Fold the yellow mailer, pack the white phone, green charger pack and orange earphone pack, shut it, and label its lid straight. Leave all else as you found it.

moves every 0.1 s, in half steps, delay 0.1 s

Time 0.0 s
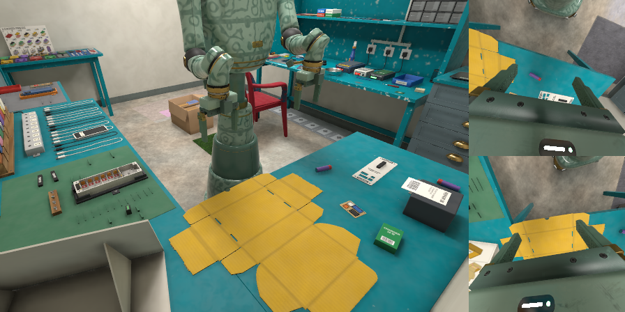C532 R487594435500600500576500566110e462551502 L566589486500600501575499566110e561540557

hold
R499506487490482515500 L520496498499504487500
R498516464472452539500 L553488495500510463500
R506514446460434551500e499500503 L574482492499516450500
R518500436456428551500e493500500 L577476490499518447500
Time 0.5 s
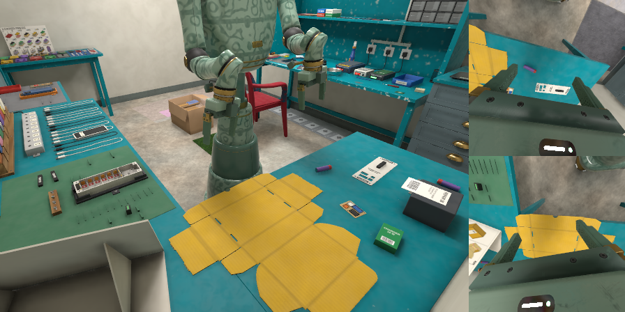C532 R488596428480596479549529582110e463551502 L576587485523597500578482560110e565539557

R535484433454426548500e491500501 L575470489499516447500
R552472435453424546500e487500498 L571464487498516448500
R573462442452422544500e484500493 L567458484498518448500
R590454452451422540500e482500489 L564454483497518446500
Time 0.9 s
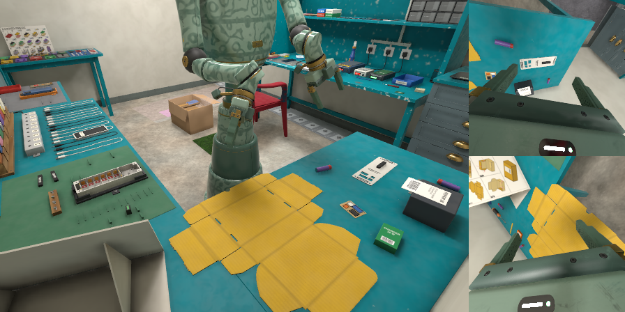C532 R499591414475571434485565575110e461550501 L592580482559581493572452550110e572536556

R605450467452420537500e480498486 L557450483495518447500
R619446482452418537500e480494482 L552446482496520449500
R628444502451420535500e483494478 L546444480498522448500
R632448521453420534500e482492473 L542444480498522448500
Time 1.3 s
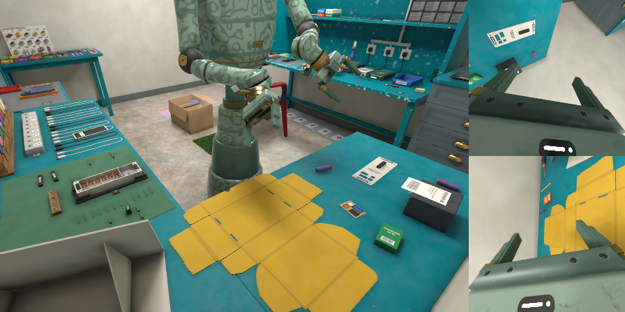C532 R525579410508537408434571523110e458550497 L604568478584551480554427542110e580533557

R631452539455422533500e483490471 L536446482496524449500
R627458556455424533500 L531446482497524451500
R622466575453422534500 L528450484498528453500
R614474589453422534500 L522458487501532453500
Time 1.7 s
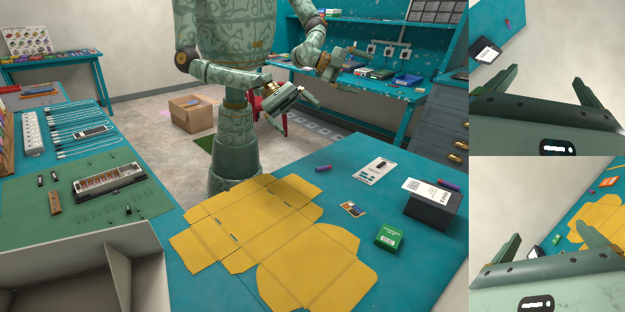C532 R553570422554513417423548458110e455547491 L611556473591517462531411535110e589528558

R602484605453424534500 L523476496504534459500
R589494617451424535500 L528494505505534469500e559466526
R573506626447422536500 L534514515508532482500
R554516626447424536500e495476452 L539534524512530493500
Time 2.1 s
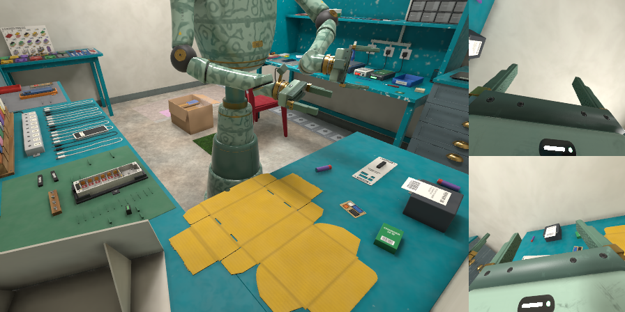C532 R572569448589508455455504411110e454544484 L617555474580498440516405525110e601522564

R534530623446424538500 L542552536513520511500
R515540621443424538500 L542566545513506530500
R493548608443426538500e499480470 L535570552511494542500e525488539
R475556596441428539500e498482476 L526572557508488551500
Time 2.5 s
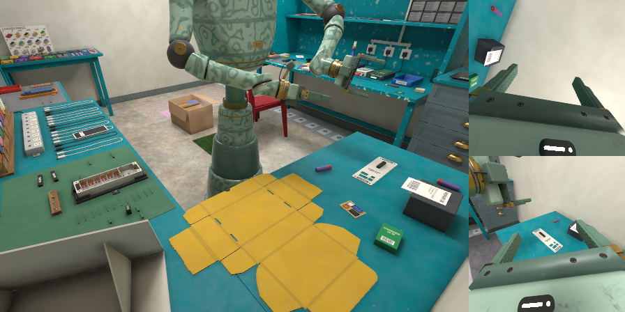C532 R576578473597525501512458410110e454539475 L626569484574518435535408515110e609518574

R459560577439430538500 L517572557507482556500
R446566554436432537500 L508570558506476559500
R434564526434434538500 L496566558505474560500
R426560504433436539500 L484560556501470562500
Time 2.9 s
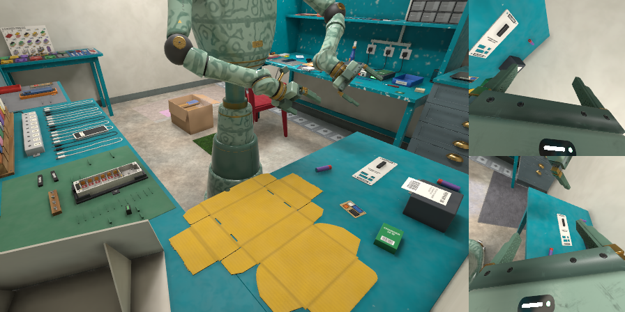C532 R565592485577558526563435458110e454534468 L628584497568552449569431521110e612518583

R419552475433438539500 L472552551500466560500e507498524
R416542451431440540500 L460542546499466558500e506498518
R419528424427444542500 L450534541499464558500e503500517
R423510403425446541500 L444528535501464557500
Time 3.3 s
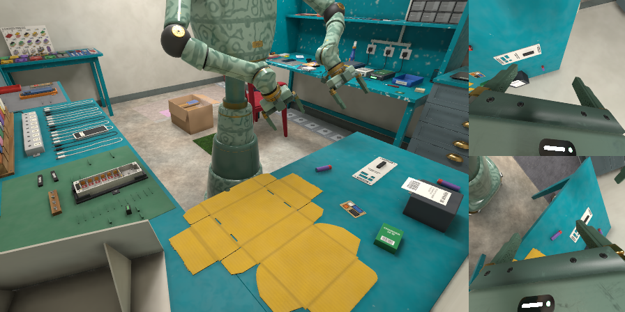C532 R547602475546588513584452525110e455526460 L620594507549579464584467543110e613518588

R429490389426450540500 L438522529500464556500
R436470378428456539500 L430516527500462556500
R458468407445468529500 L447508519501472541500
R482482457475486512500 L477502509501488518500
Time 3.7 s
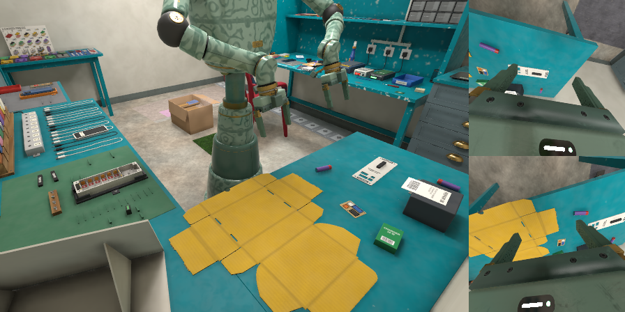C532 R534598452524594477576497564110e455518454 L606598513524593474576498564110e613519591

R497494490493498504500
hold
L502498499500500500500
hold
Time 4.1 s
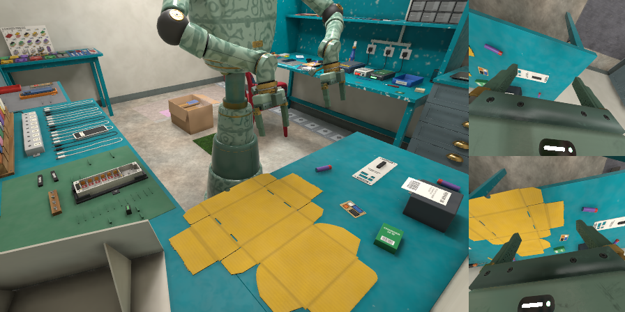C532 R534598451522594474576500565110e455518454 L606598513522594474576500566110e613519591

hold
hold
hold
Re499500494 Le505500501
hold
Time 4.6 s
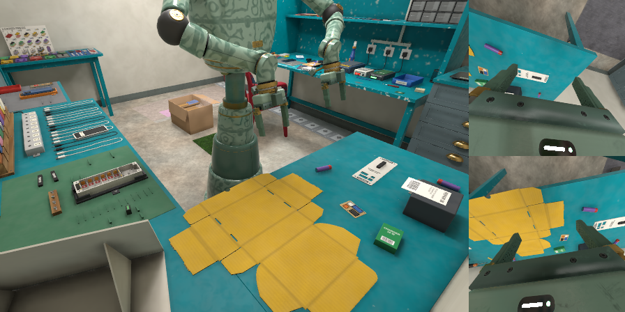C532 R534598451522594474576500565110e455518454 L606598513523594474576500566110e613519591

Re497506495 Le505506504
R500496500e497508495 Le505508504
Re494510494 L498498501e506510503
Re496512493 Le507510505
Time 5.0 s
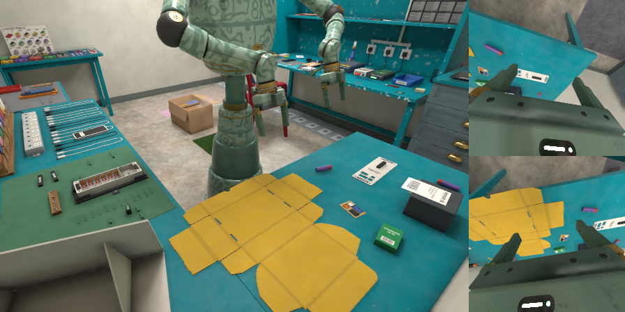C532 R534598451522594474576500565110e455520453 L606598513523594474576500566110e614520591

Re496514493 Le507514505
Re496514493 Le509514504
R501498502e495516491 Le509514504
Re495518491 Le509518504
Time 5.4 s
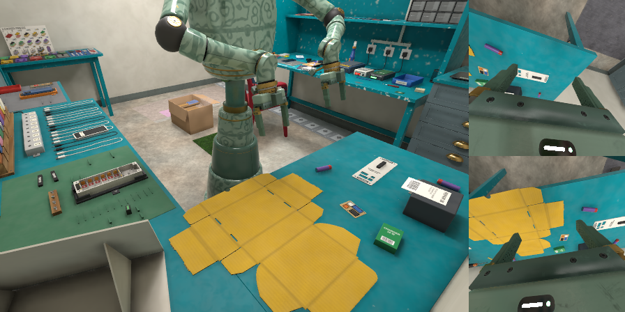C532 R534598451522594474576500565110e454523451 L606598513523594474576500566110e616524592

Re497518490 L501498502e509518504
Re496518489 Le511520503
Re496520489 Le511520503
Re496522489 Le511522503
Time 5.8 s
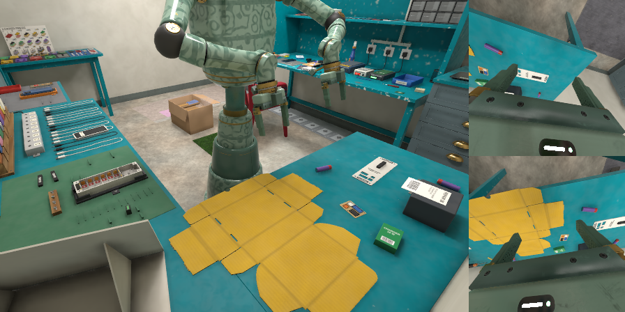C532 R534598451522594474576500565110e453528449 L606598513523594474576500566110e618528593

R500498500e496522489 Le512522500
Re498524489 L498498501e512524500
R501498502e498524489 Le512524500
Re498522489 Le512522500
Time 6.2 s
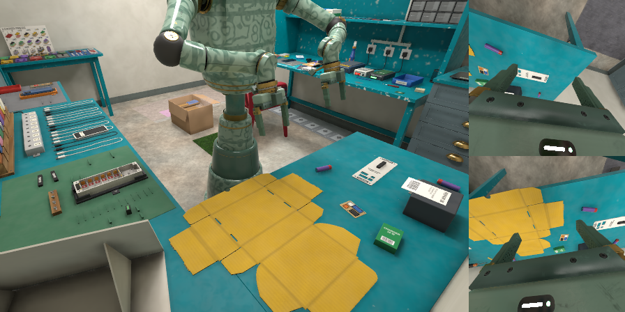C532 R534597451522594474576500565110e452533446 L606597513523594474576500566110e621533593

Re498522489 Le511522498
Re500522488 Le511522498
Re500522488 Le512522497
Re500522488 Le512522497
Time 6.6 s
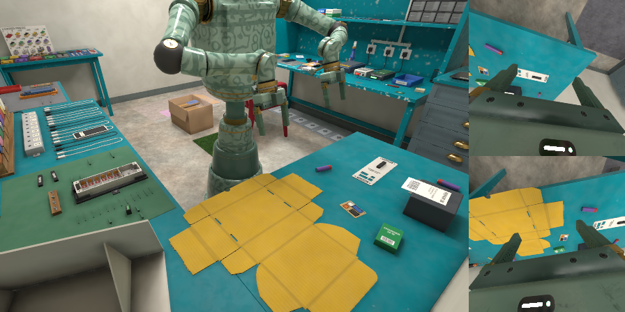C532 R534597451522594474576500565110e452538444 L606597513523594474575500566110e623538592

Re502520487 Le512522497
R503498501e502520487 Le511522496
Re503522489 Le511520496
Re503520489 Le511518496
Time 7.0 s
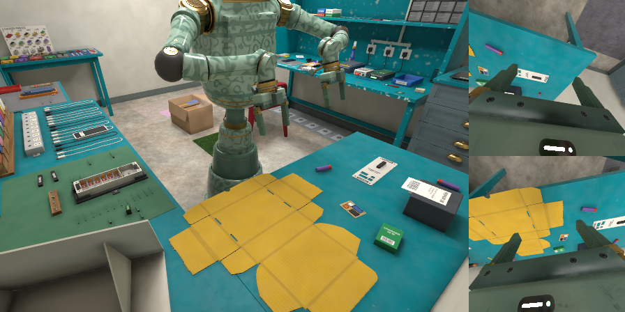C532 R534597451522594474576500565110e453542441 L606597513523594474575500566110e626543592

R500500500500498500500e502518487 L498500501e511520496
Re502518487 Le511520496
Re505520488 Le512518493
Re505518488 Le512518493
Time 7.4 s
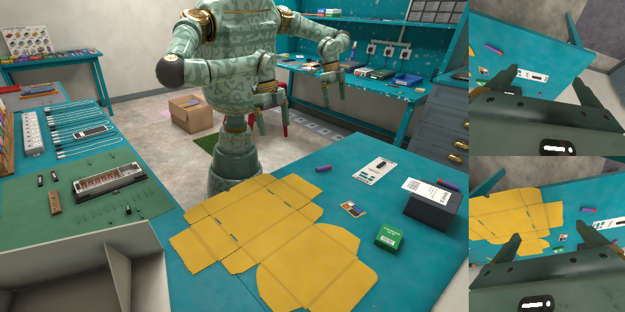C532 R534597451522594474575500566110e454547439 L606597513523594474575500566110e628547590

R499500503e505518488 L498500501e510518494
Re505516488 Le510516494
R501500502e506516487 Le512516493
Re506516487 Le512516493
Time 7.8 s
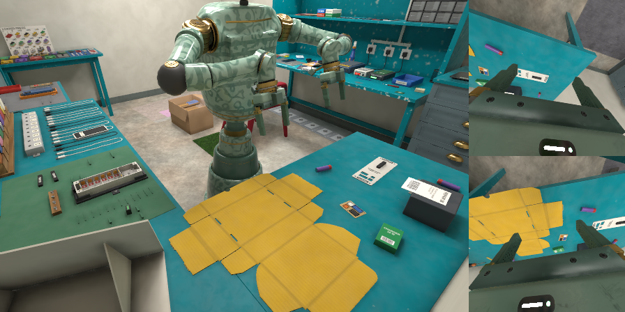C532 R534598451522594474575500566110e455550436 L606597513523594474575500566110e631551589

Re506516487 L501500502e512516493
Re506516487 Le511516491
Re506516487 L500500500e511516491
R501500502502500499500e506514487 L500500500e511514491
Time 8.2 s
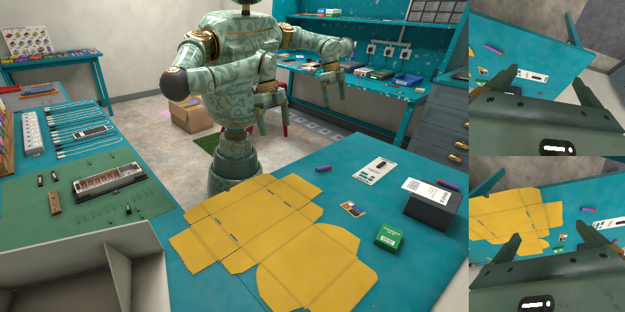C532 R534597451522594474575500566110e456554433 L606597513523594474575500566110e633554587

Re506514487 Le513514490
Re507512489 Le510512490
Re507510492 L500500500e508510493
Re506508494 L498500501e506508494
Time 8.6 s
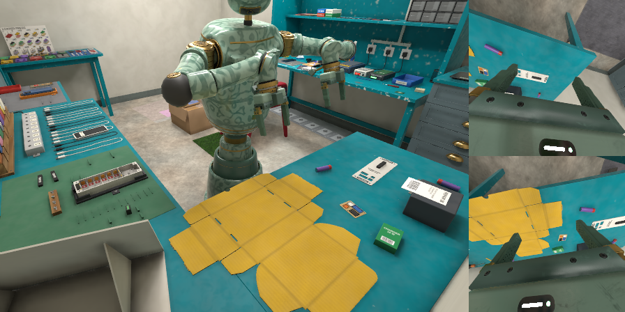C532 R534598451523594474575500566110e458556431 L606597513523594474575500566110e635557585

Re506508494 L498502501e506508494
Re506506494 Le506506494
hold
Re502504496 Le503504498
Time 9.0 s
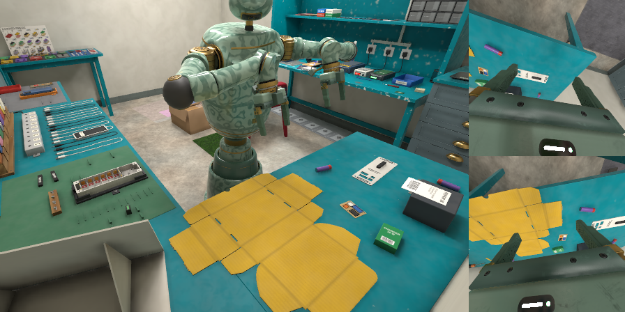C532 R534598450523594474575500566110e459558430 L606598513523594474575500566110e636558584

hold
hold
Re502502499 Le502502499
hold
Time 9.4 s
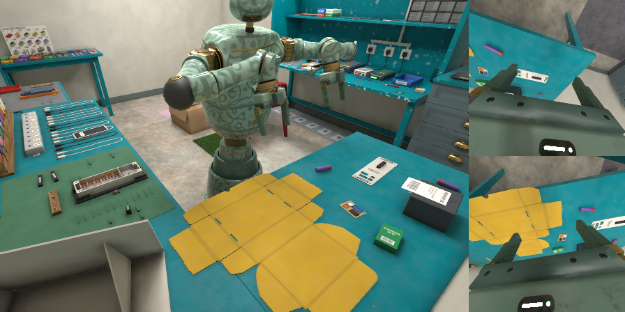C532 R534598451523594474576500566110e459558430 L606598513523594474575500566110e637559584

hold
hold
hold
B500499500
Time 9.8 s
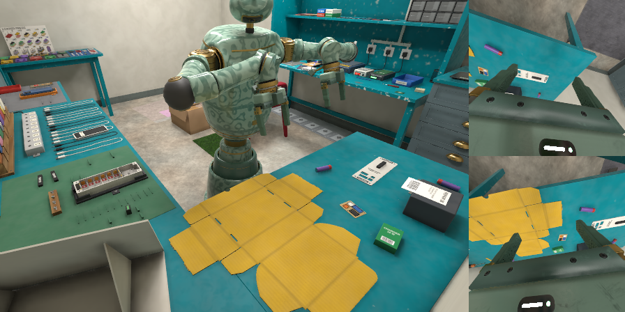C532 R534598451523594474576500566110e459558429 L606598513523594474575500566110e637559584

B499493499
B497485497
B495476496
B493468495
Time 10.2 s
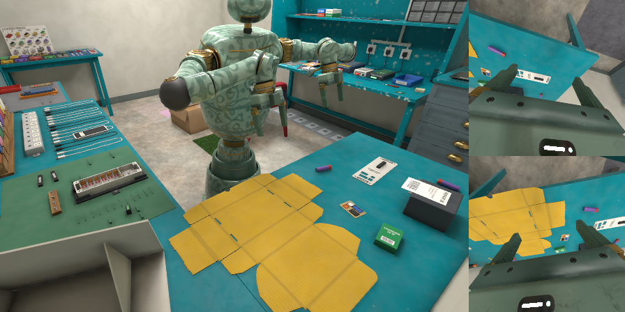C532 R528598447522594474576500565110e453558427 L600598509522594474576500565110e631559579

B492461494
B491456493
B490452493
B490449492
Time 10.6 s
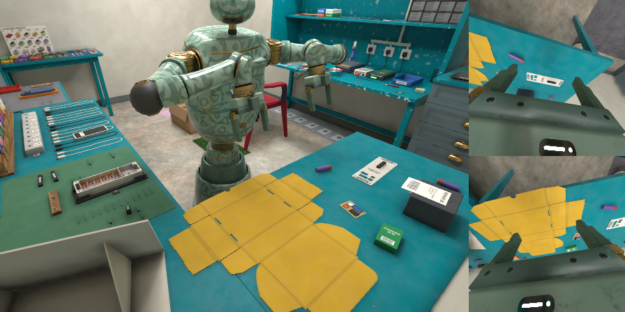C532 R509598437522594474577500563110e433558418 L582598497522594474577500564110e615559567

B490448492
R498500501 B489450492
B490452492
B491455493
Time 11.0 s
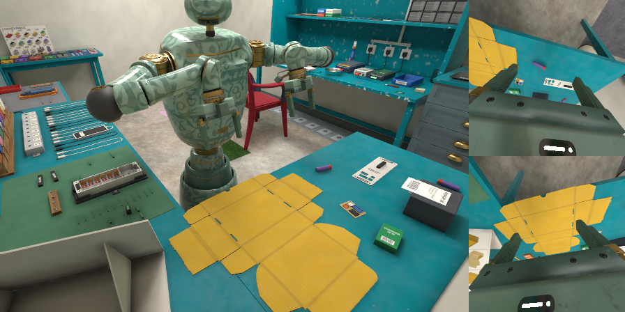C532 R485598426521594473579500561110e409558409 L560598484521594473579500562110e595559553

B492460494
B493467494
B495474495
B497484497
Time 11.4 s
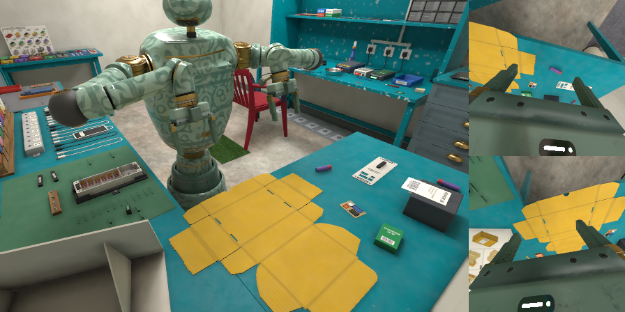C532 R469598418521594473580500560110e393558403 L545598475521594473580500560110e581559544

B498492499
hold
hold
hold
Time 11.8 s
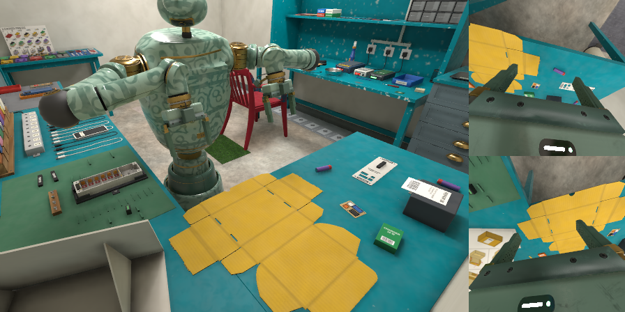C532 R467598418521594473580500560110e391558402 L543598475521594473580500560110e579559543

hold
R510520457496500498460 L516520463496500498460
R521540416493500495460 L535540424493500495460
R523550396492500493460 L542550409492500493460
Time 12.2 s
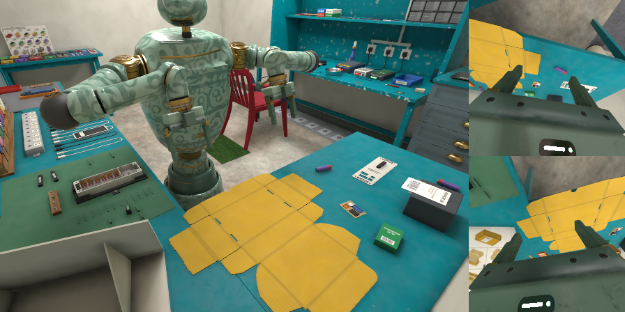C532 R470602409522593470580500560074e389563403 L547602466522593470580500560070e578564539

R523548396492500493460 L541546411491500492470
R523546401489498493460 L539546415489498493500
R523546401489498493465 L538546413490498494500
R522546399491500492500 L539548412491500492500
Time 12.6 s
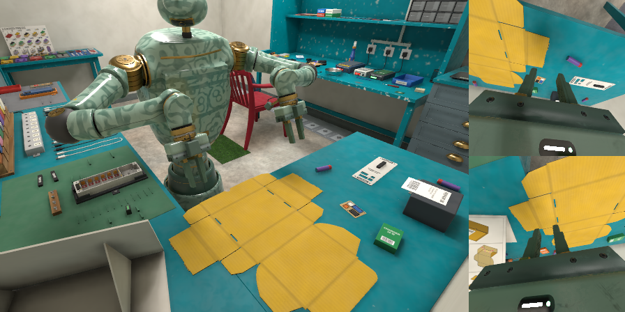C532 R476613387527590465579500561000e389573404 L556613447527590465579500561040e574574530

R523546396491500492500 L541548411489500493500
R522546399489500493500 L539546412489500493500
R523546401489500493500 L539546412489500493500
R523546401489500493500 L539546412489500493500
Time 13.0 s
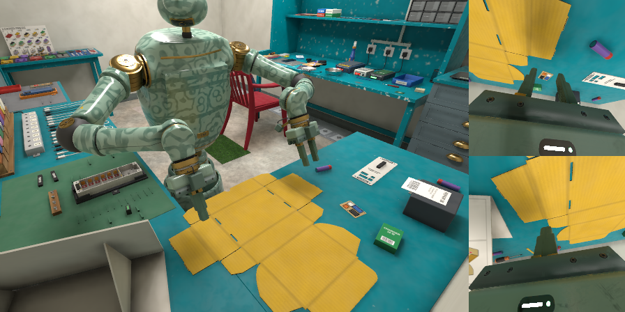C532 R481623365531586460579500561000e394580405 L565624428532586460579500561040e568582519

R522546402489500493500 L537548416491500492500
R518552420492500493500 L530554436492500493500
R514558444494500494500 L518560459
R506556471495500496500 L508554482
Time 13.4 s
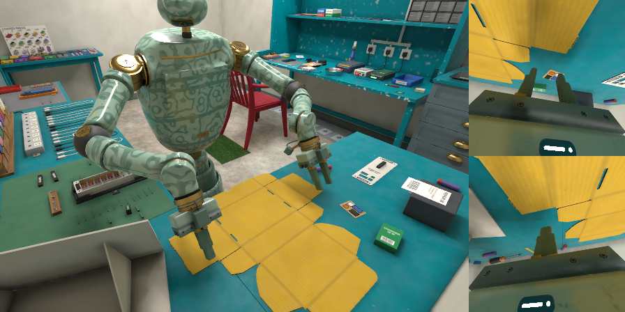C532 R486635348534583456579500561000e403585406 L572636414535583456579500562040e560587510

R499550491 L501546495
R500536500497500499500 L500534500497500499500
R500522500 L498520501
R500516500 L498510501
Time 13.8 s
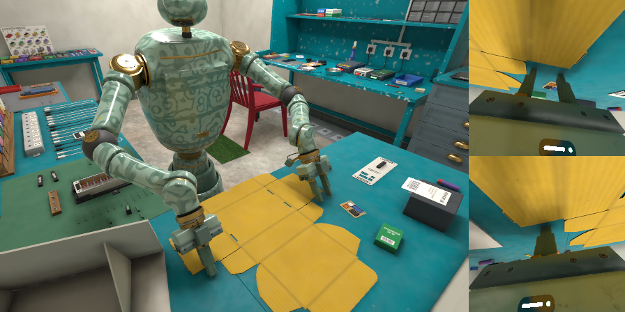C532 R486642346536581454579500561000e404588408 L572644413535582455579500561040e558590509

hold
hold
R494512510 L496506509
R489508520 L490504519
